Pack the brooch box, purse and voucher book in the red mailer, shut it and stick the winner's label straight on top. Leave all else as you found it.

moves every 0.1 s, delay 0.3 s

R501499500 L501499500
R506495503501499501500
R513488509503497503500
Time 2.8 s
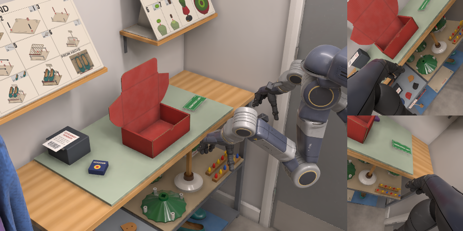C533 R589725610500600500446500584096t515488623i521606624m504606625r487607622l472604602e666720578 L537722531500600500554500416096t515512623i521394624m504394625r487393622l472396602e600724519

R520481516505496505500
R525474521507494506500
R528471523508493507500
R529471524508494507500
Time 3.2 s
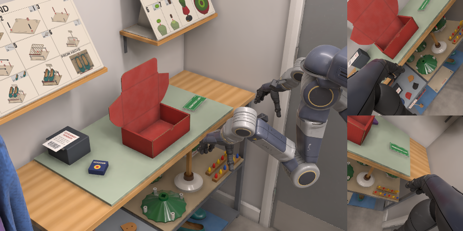C533 R593721614496600504443494582096t515488623i521606624m504606625r487607622l472604602e669721578 L537722531500600500554500416096t515512623i521394624m504394625r487393622l472396602e600724519

R529471524508494507500
R529470524508493507500
R529471524508493507500
R528471524508493507500
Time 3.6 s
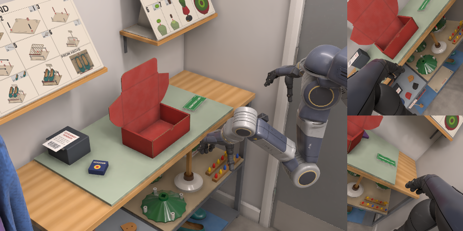C533 R605708625484598515437478574096t515488623i521606624m504606625r487607622l472604602e676723579 L537722531500600500554500416096t515512623i521394624m504394625r487393622l472396602e600724519

R528471524507494507500
R528471523507494507500
R524476520507494506500
R519482515506496505500
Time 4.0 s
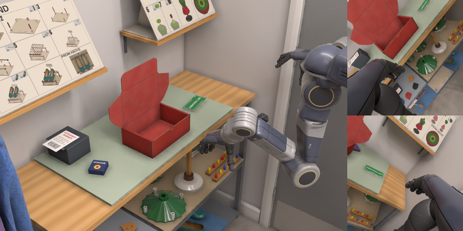C533 R618693637470592525432461563096t515488623i521606624m504606625r487607622l472604602e678723581 L537722531500600500554500416096t515512623i521394624m504394625r487393622l472396602e600724519

R512489508503498503500
R505495502501499501500
R501499500 L501500499
hold
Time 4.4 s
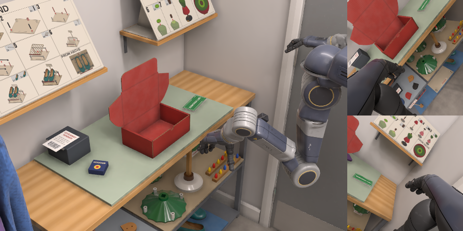C533 R624686643464588530432453556096t515488623i521606624m504606625r487607622l472604602e676722585 L537722531500600500554500416096t515512623i521394624m504394625r487393622l472396602e600724519

hold
B502503502
B508509508
B516518517
B524528525
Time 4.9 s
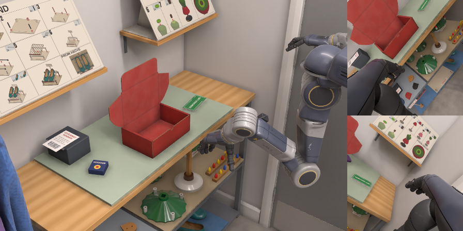C533 R624686643463588530432453556096t515488623i521606624m504606625r487607622l472604602e676722585 L537722531500600500554500416096t515512623i521394624m504394625r487393622l472396602e600724519

B530536531
B535542536
B538546541
B539548543
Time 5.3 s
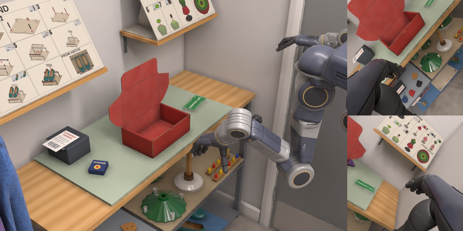C533 R607686643461588527429453552096t515488623i521606624m504606625r487607622l472604602e657722588 L526722526500600500559500419096t515512623i521394624m504394625r487393622l472396602e586724517

B539549543
B539547542
B537544539
B532539534
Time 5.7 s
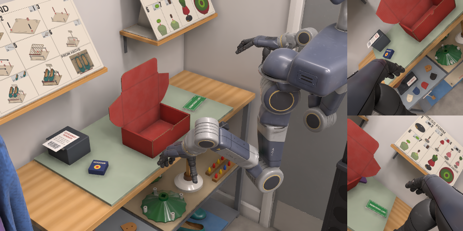C533 R564686638459588522422453542096t515488623i521606624m504606625r487607622l472604602e622722590 L499722512500600500569500427096t515512623i521394624m504394625r487393622l472396602e561724510

B527533529
B521524522
B513515514
B505506506
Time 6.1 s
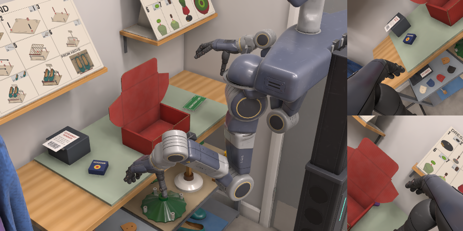C533 R527686629457588517418453533096t515488623i521606624m504606625r487607622l472604602e592722588 L477723496501600500576499436096t515512623i521394624m504394625r487393622l472396602e540724502

hold
hold
hold
hold
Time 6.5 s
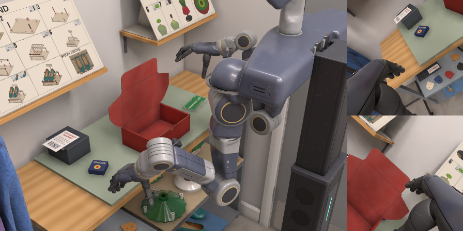C533 R517686625456588516417453530096t515488623i521606624m504606625r487607622l472604602e586722587 L472723490501600500579500438096t515512623i521394624m504394625r487393622l472396602e536724500

hold
hold
hold
hold
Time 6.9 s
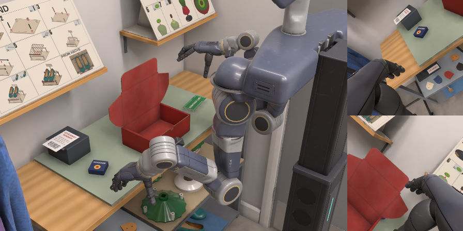C533 R518686625456588516417453530096t515488623i521606624m504606625r487607622l472604602e586722587 L472722491500600500579500438096t515512623i521394624m504394625r487393622l472396602e536724500

hold
hold
R500500500
R499500501
